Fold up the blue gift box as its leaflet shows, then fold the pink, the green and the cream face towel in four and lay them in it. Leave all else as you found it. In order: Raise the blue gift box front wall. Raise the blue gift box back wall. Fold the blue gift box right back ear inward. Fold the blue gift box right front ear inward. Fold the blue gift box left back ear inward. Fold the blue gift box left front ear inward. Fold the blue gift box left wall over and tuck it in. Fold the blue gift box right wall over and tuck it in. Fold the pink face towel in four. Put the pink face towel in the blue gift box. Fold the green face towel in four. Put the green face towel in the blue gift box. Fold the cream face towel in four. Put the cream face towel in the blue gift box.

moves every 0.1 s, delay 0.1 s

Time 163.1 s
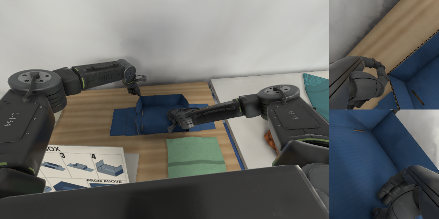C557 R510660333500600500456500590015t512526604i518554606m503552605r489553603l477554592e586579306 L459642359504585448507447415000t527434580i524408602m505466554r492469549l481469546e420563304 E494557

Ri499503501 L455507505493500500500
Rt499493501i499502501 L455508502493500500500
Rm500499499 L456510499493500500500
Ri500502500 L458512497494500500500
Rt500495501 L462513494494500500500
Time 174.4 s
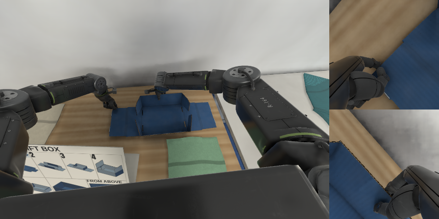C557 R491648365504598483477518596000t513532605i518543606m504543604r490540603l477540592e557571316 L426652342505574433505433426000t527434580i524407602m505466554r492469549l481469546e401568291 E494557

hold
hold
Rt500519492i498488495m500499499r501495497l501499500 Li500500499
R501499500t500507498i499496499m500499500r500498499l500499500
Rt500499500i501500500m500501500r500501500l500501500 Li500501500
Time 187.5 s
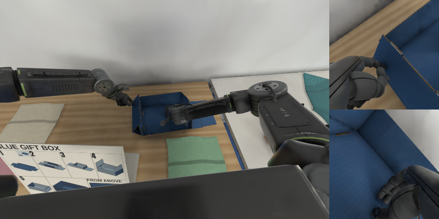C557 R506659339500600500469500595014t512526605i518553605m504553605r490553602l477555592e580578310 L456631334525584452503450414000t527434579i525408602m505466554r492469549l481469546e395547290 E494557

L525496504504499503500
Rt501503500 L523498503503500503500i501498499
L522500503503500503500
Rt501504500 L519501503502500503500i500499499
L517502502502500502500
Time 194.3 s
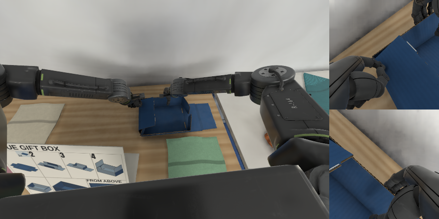C557 R503646359489599487476510597036t513515605i517562605m503564606r490564602l477566592e576568314 L467634335519593470510468406000t527434579i525407602m505466554r492469549l481469546e403547296 E494557

hold
R500499500
R499498505i500501501
R499496510 Li499500500
R498491512i500501500
R499485510
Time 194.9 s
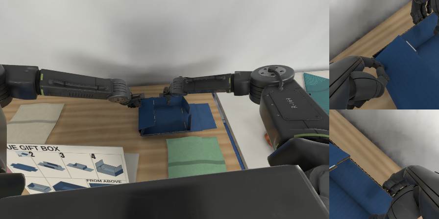C557 R503645360489599487476510597036t513515605i518563606m503564606r490564602l477566592e576568314 L467634334519593469510467406000t527434579i523406601m505466554r492469549l481469546e403547295 E494557

R499478506
R501475501
R503478492501502501500 Li500501500
R507485482502504502500
R509491474502504502500e519497493
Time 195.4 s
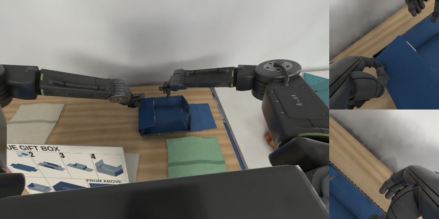C557 R503637362489599488477509597036t513515605i518564605m503564606r490564602l477566592e577564314 L467634334519593469510467406000t527434579i523407601m505466554r492469549l481469546e403547295 E494557

R510495468502504502500e521499491 Li500501501
R510497465502503502500e519501491 Li500502501
R509498463501503502500
R505499462501503502500
R502500461 Li500502501
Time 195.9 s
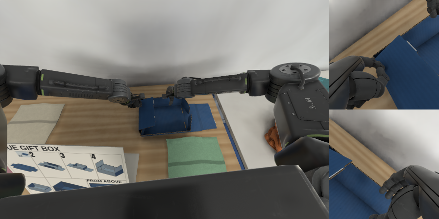C557 R507635350485599492482505598036t513515605i518564605m503564606r490564602l477566592e586564310 L467635335519593469510467406000t527434579i524407602m505466554r492469549l481469546e403547295 E494557

R498500460
R496500460
R494500460e499506499
R493501461e496508500
R493501461e494508501 Li499503501
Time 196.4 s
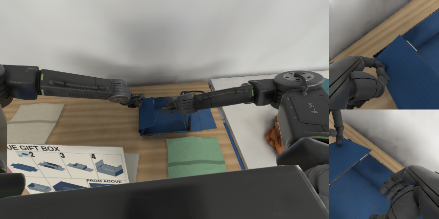C557 R506635333483598493484504599036t513515605i518564605m503564606r490564602l477566592e589568308 L467635335519593469510467406000t527434579i524407602m505466554r492469549l481469546e403547295 E494557

R492501461e492511501
R492501462500500500500e491510502
R491502463e488512502
R489504464e483510505
R489508468e478507508
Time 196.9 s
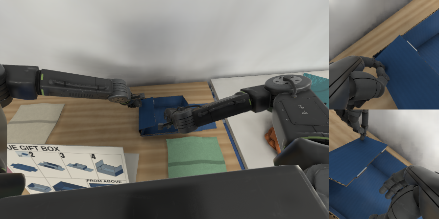C557 R503635317483598493484504599036t513515605i518564605m503564606r490564602l477566592e586572308 L467635335519593470510467406000t527434579i524407602m505466554r492469549l481469546e403547295 E494557

R490516477e480509506
R493523488e485512502
R495525499e491512499
R496523507e494509499 Li499503501
R497516514
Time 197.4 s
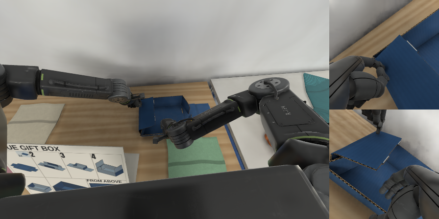C557 R499642309484598493484504599036t513515605i518564605m503564606r490564602l477566592e579576310 L467635335519593470510467406000t527434579i524407602m505466554r492469549l481469546e403547295 E494557

R497508519
R497502520
R498499519
R499498512 Li499504501
R500499506
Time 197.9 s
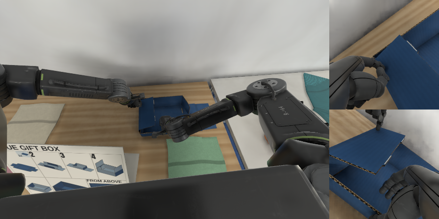C557 R497646316484598493484504599037t512514605i518564605m503564606r490564602l477566592e578577310 L467634335519593470510467406000t527434579i524407602m505466554r492469549l481469546e403547295 E494557

Rt500502499 Li499504502
hold
Rt500503499
hold
Rt500503500 Li499503501
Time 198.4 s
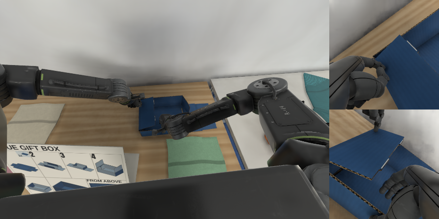C557 R497646318484598493484504599038t513514604i518564605m503564606r490564602l477566592e578576310 L467634335519593470510467406000t527434579i524407602m505466554r492469549l481469546e403547295 E494557

R500499500t500503500
R500500500
Rt500503500
R500500500
Rt500503500
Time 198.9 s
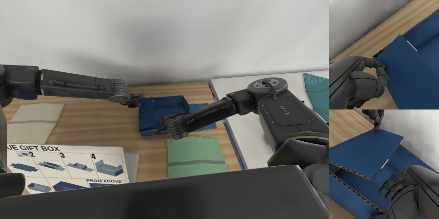C557 R497646318484598493484504599037t513515604i518564605m503564606r490564602l477566592e578576310 L467634335519593470510467406000t527434579i524407602m505466554r492469549l481469546e403547295 E494557

Li498503501
hold
hold
R500498495 L499502498497501499500
R501495491 L498502499496502498500
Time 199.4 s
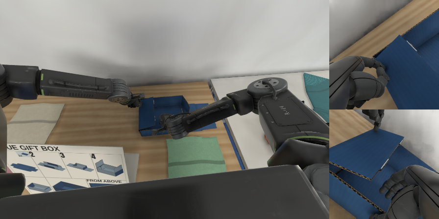C557 R497646318484598493484504599036t513515604i518564605m503564606r490564602l477566592e578576310 L467634335519593470510467406000t527434579i524407602m505466554r492469549l481469546e403547295 E494557

R501490490e500495502 L498502499495502496500i499504501
R501485492t500501500 L497502499494503495500
R500480496t500499500 L497502500493503494500
R499477498t500498500 L496501500492503494500
R498475500 L496501500492503494500
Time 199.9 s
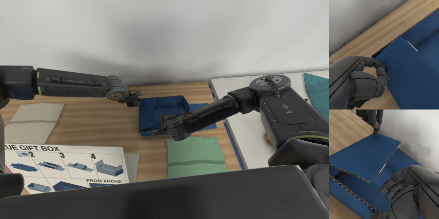C557 R497641315483598493484504599034t513517604i518564605m503564606r490564602l477566592e579574311 L466634335524590463504461408000t527434579i525408602m505466554r492469549l481469546e401548294 E494557

R497475502e495477508 L497501499492504494500
R492476506e489470512 L497501500493504494500
R487479510e482469513 L497501500493504494500
R481485513500501500500e478473513 L497501499494503494500i498504501
R478490514e473475512 L498501499494502495500
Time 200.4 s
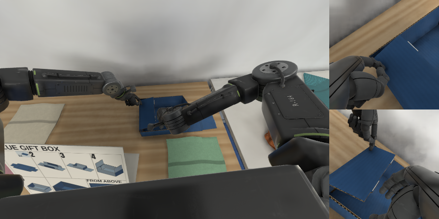C557 R494631317483598493484504599036t513515604i518564605m503564606r490564602l477566592e576565314 L465633336529584454495453412000t527434579i525408602m505466554r492469549l481469546e399550293 E494557

R476495513501502501500e469481510
R476498513502503502500e473487508 Li498504501
R476500512502503502500
R477501511502503502500
R482504509502503502500 Li499501501
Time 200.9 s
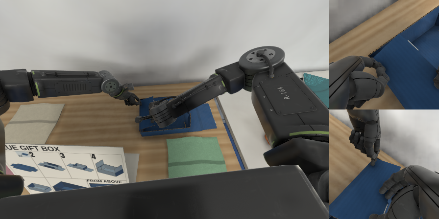C557 R484630323482598495488502599036t513515604i518564605m503564606r490564602l477566592e564558318 L465633336532581451492450413000t527434579i523412602m505466554r492469549l481469546e399551292 E494557

R490509508502503502500
R498513506502502502500 Li500500501
R504516503501501502500 Li500499500
R507517502500500502500r499501500 Li501497500
R508515501500500502500 L501501498
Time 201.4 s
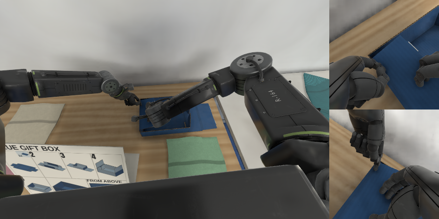C557 R481634327479598498490500600036t513515604i518564605m503564606r490563602l477566592e560562318 L465633336532581450492450414000t527434579i523411603m505466554r492469549l481469546e399551292 E494557

R506510501 Li501497499
Li500498499
Rm501500500 Li500498499
Li500497499
Rr500502500
Rm500501500
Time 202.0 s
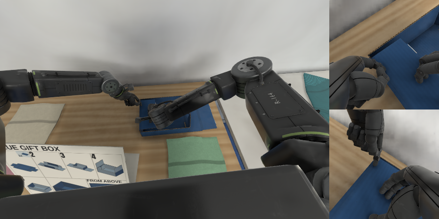C557 R482638327478598498490500600036t513515604i518564605m504563605r489564602l477566592e562565318 L465633336532581450492450414000t527434579i524410603m505466554r492469549l481469546e399551292 E494557

L499499498i501496498
L496496497499501500500i500497499
L493494495497501500500i500496498
L490494492496501500500i500499499
Rr500501501 L487496489495501499500i500501500
L486500486495502498500
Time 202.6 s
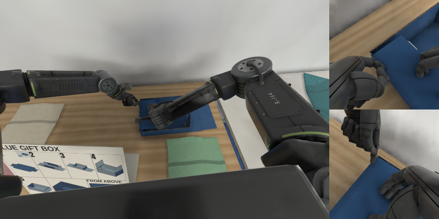C557 R482638327478598498490500600036t513515604i518564605m504563605r489564602l477566592e562565318 L462632334531579448491448415000t527434579i524406601m505466554r492469549l481469546e397551291 E494557

L487504484495502498500e492502493
Re499497501 L490508483495502498500e494504494
L494511483495502498500
L498514483495502498500
L502515485496502499500
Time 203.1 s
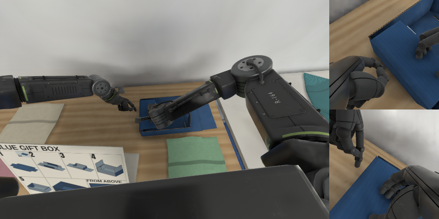C557 R482637327478598498490500600036t513515604i518564605m504564605r489564602l477566592e562564318 L457634327532574441487441420000t527434579i524407602m505466554r492469549l481469546e393552287 E494557

L505514487496501499500
L509511490497501499500
Rr500501500 L511506493497501499500
L510503495
L507500497
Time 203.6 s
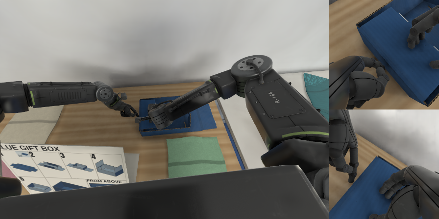C557 R482637327478598498490500600036t513515604i518564605m504564605r489564602l477566592e562564318 L460639322532570436485437424000t527434579i524407602m505466554r492469549l481469546e394556288 E494557

hold
hold
Li501501500
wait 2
R502503500 L501500499i502501500
R503506501500500501500
R503509502 Li502501501
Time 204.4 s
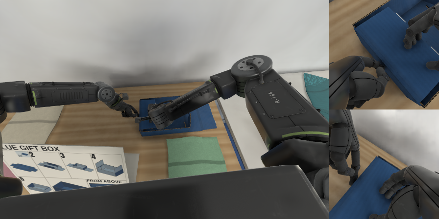C557 R482638327478598498490500600036t513515604i518564605m504564605r489564602l477566592e562564318 L461639322532570436485437424000t527434579i523408602m505466554r492469549l481469546e395556288 E494557

R503511503500500502500 Li501500501
R502513504500500503500r500499500 Li501500501
R501514505499500503500r500499500
R500514506499500504500m499502501 Li500499500
R498514506500500504500
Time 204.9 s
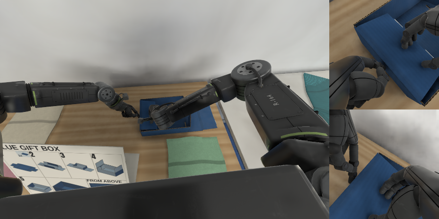C557 R483642329475597498490500600037t513514604i518563605m504564605r489564602l477566592e564567317 L461640322532570436485437424000t527434579i525409603m505466554r492469549l481469546e395556288 E494557

R497514507500500504500 Li500498499
R495513506500500504500i500503501e497509498
R494512505500500504500e496508498
R493511504500500504500i500505501m501499500 Li501499499
R493509503499500504500 Li501499499
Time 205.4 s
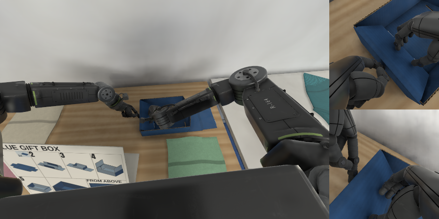C557 R481648332470595497490500600035t513515604i518561605m503564606r489564602l477566592e563572316 L461640322532570436485437424000t527434579i524407602m505466554r492469549l481469546e395556288 E494557

R493508503i500505501
Li501500499
R497502500500500501500i500505500
hold
R500500499i501503500 Li502501500
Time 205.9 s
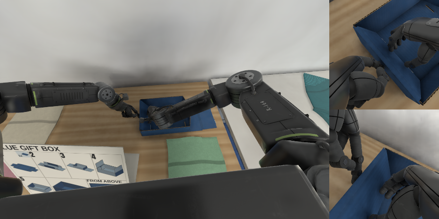C557 R479651333466594496490500600036t513515604i517564606m504563605r489564602l477566592e562574315 L461640322532570436485437424000t527434579i524407601m505466554r492469549l481469546e395556288 E494557

hold
hold
R499501499
R497502499
R495503500500500501500i501502500 Li503501501
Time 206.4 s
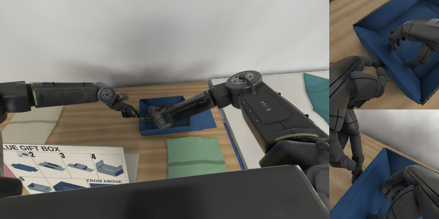C557 R478651333466594497491500600037t513515604i517565605m504563605r489564602l477566592e562575315 L461640322532570436485437424000t527434579i524407601m505466554r492469549l481469546e395556288 E494557

R494504500
R494504500500500502500i501501500
R494504500
R493504500500499502500
R492504499500499502500
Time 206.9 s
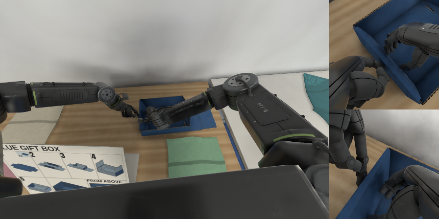C557 R476652333464593497491500600036t513515604i517563605m504563605r489564602l477566592e561576315 L461640322532570436485437424000t527434579i523408602m505466554r492469549l481469546e395556288 E494557

R491505498
R490505498i502503501
R490505498
R490506498
R492507497t504500501e490503500 Li509497499
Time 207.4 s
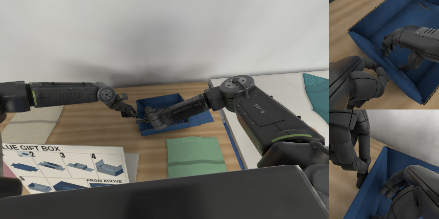C557 R473653334463593497491499600036t510515604i517563605m504563605r489564602l477566592e559578315 L460640323532570436486437424000t527434579i518411603m505466554r492469549l481469546e395556289 E494557

R493508497
Rt506500501i503504502 Li512496499
R494507497t507500501 Li513495498
Rt508499500 Li514495498
Rt509499500i504504501 Li515495498
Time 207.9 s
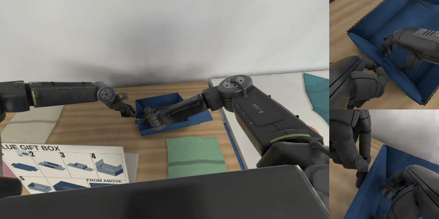C557 R472654334463593498491499600035t509516605i517563606m504563605r489564602l477566592e557578315 L460640323532570437487437423000t527434579i517411603m505466554r492469549l481469546e394556289 E494557

Li516494498
Rt510499500 Li517494497
Ri504503500 Li518493496
R494504497t511499501 Li519493495
R494503497 Li518492495
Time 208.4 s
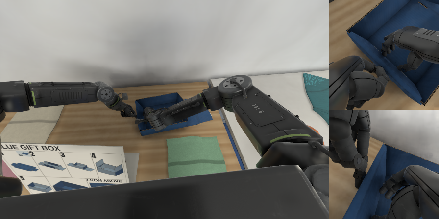C557 R472654334463593498491499600036t510516604i518564606m504563605r489564602l477566592e557578315 L460640323532570437488437423000t527434579i518412605m505466554r492469549l481469546e394556289 E494557

R494501497t511499501 Li519493495
R494500497t512498501 Li522492494
R494498496i503502500 Li523492492
R495497496t513498501 Li524492491
R495496497t513497500i503501500 Li524492490
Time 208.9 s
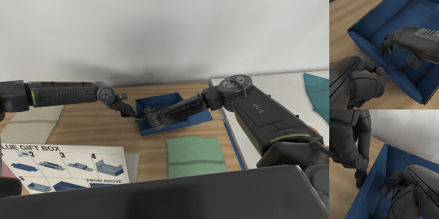C557 R472654334464593497490500600035t511517604i518565606m504563605r489564602l477566592e557578315 L460640322532570437488437424000t527434579i520411604m505466554r492469549l481469546e395555288 E494557

R496495497
Ri502500500 Li519494492
Ri501499500 Li516496494
Rt510497500 Li515492493
Ri500499500 Li511494496
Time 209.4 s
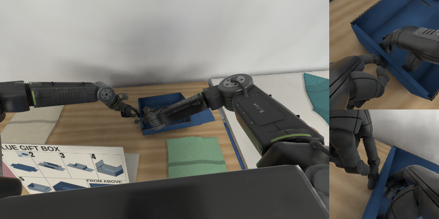C557 R472653333464593497490500600037t513515604i519565605m504563605r489564602l477566592e558577315 L460640322532570436487437424000t527434579i531410599m505466554r492469549l481469546e395556288 E494557

hold
Ri500499500 Li510494497
Ri500499500 Li509493497
R497499497i500499500 Li508493497
Li508493497
Li507492497
Li507492497
Rt511499500i500499500 Li506491496
Li506492496
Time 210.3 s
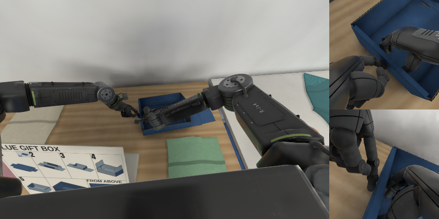C557 R472653333464593497490500599037t512514604i518564605m504563605r489564602l477566592e557577314 L460639322532570436486437424000t527434579i530410602m505466554r492469549l481469546e395556288 E494557

R497500497 Li505491496
R498501498t511499500i501498500 L503501499
R498502498 L503501499i505491496
R498502498 L503502499i504491496
R498502497 Li504491496
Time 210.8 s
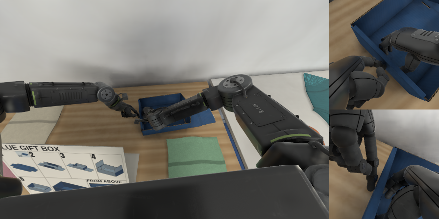C557 R472654333464593497490500599036t513515604i517564605m504563605r489564602l477566592e557578314 L460640322532570436486437424000t527434579i527408602m505466554r492469549l481469546e395556288 E494557

R498502497 Li503492496
hold
Rt508497500i501497500
Rt507497500
Rt506497500
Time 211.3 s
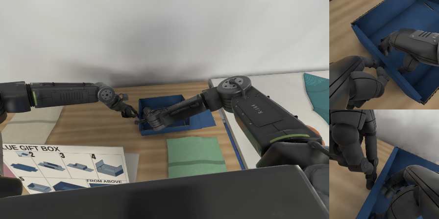C557 R472655333463593497490500599035t516516604i518564605m504563605r489564602l477566592e557579314 L460640322532570436485437424000t527434579i523406601m505466554r492469549l481469546e395556288 E494557

Rt505497501
Rt504497501 Li507494497
L501499500501500500500i507495497
Rt503497500 L498497502502499500500
Rt502497500 L496495503503498501500
Ri501499500 L496493504503498501500
Rt500498500 L497491503504497502500i505498498
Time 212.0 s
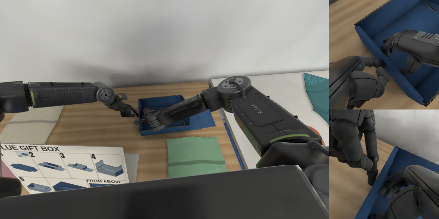C557 R471654333463593496490500599036t516514605i518562605m504563605r489564602l477566592e557579314 L459639323533571438488438422000t527434579i526404600m505466554r492469549l481469546e394555288 E494557

L500488503505498503500i504498499
Rt499499500 L501485503506498503500i502501500
Rt497501500 L503484503507498503500i502502501
Ri500501500 L503485503507498504500i502501500e500485500
Rt497502500 L504489503507498504500i501500500e502487502
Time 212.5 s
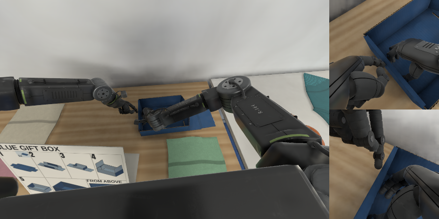C557 R471654333463593496490500599037t515513605i518562605m504563605r489564602l477566592e557579314 L459634325532577445493444417000t527434579i528404600m505466554r492469549l481469546e393551287 E494557

L506493504506498504500i497502501e505489505
Ri499501500 L509496505506498504500i495504502
L511498505506499505500
L512499504506499505500i497502501
L511501503506499504500
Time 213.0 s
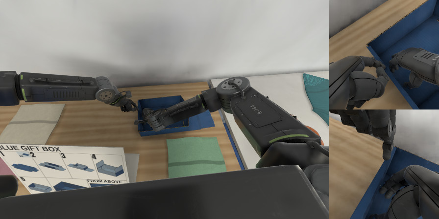C557 R471655333463593496490500599036t513515605i518563605m504563605r489564602l477566592e556579314 L462633327528584453499452412000t527434579i525407602m505466554r492469549l481469546e395548289 E494557

L508505501505499502500
L505508499504499501500
L502511498
L501509499
hold
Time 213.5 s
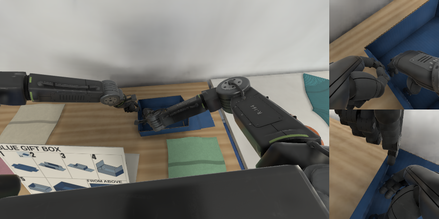C557 R471655333463593496490500599036t513515605i517564605m504563605r489564602l477566592e556579314 L464636328526587458501457410000t527434579i524408602m505466554r492469549l481469546e397548291 E494557

L500502499
hold
hold
hold
L501497499
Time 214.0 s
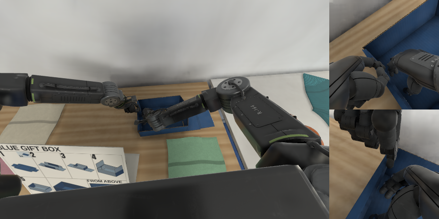C557 R471655333463593496490500599036t513515605i517564605m504563605r489564602l477566592e556579314 L464637328526587459501457410000t527434579i524408602m505466554r492469549l481469546e398549291 E494557

L501495499
L500493499
L500492498501500501500
L498493496
L496495495501500502500
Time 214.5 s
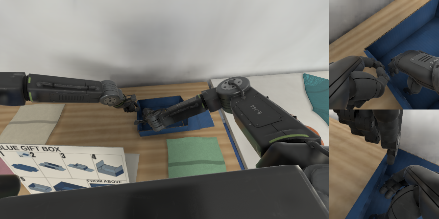C557 R471655333463593496490500599036t513515605i517564605m504563605r489564602l477566592e556579314 L464635328526588459502457410000t527434579i524408602m505466554r492469549l481469546e397549290 E494557

L496498495501499502500
L497501496502499503500
L499504498
L501506498502500502500
L501507499
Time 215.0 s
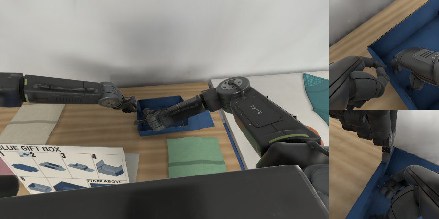C557 R471655333463593496490500599036t513515605i517564605m504563605r489564602l477566592e556579314 L462635327523589461504460409000t527434579i524408602m505466554r492469549l481469546e396548290 E494557

L501506499
hold
Li500499500
L501505498
hold
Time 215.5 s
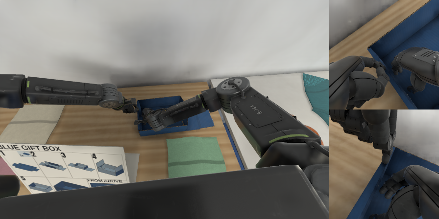C557 R471655333463593496490500599036t513515605i517564605m504563605r489564602l477566592e556579314 L462636328523590464504462407000t527434579i524409602m505466554r492469549l481469546e396549290 E494557

Li500497499
hold
R500500500500501500500
R499500500500502500500 Li499497499
R497500499500504500500
R496499499500505500500 Li499496499
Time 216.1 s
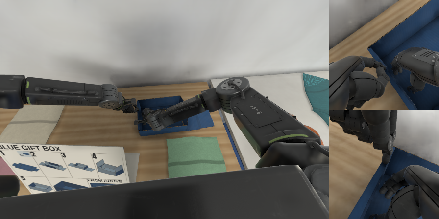C557 R471656333463593497491500600036t513515605i517564605m504563605r489564602l477566592e556580314 L462636328523591464504463407000t527434579i524409602m505466554r492469549l481469546e396549290 E494557

R495499499500505500500
R496500499500504500500 Li500496498
R497500499500503500500
Li499496498
Rt501500500
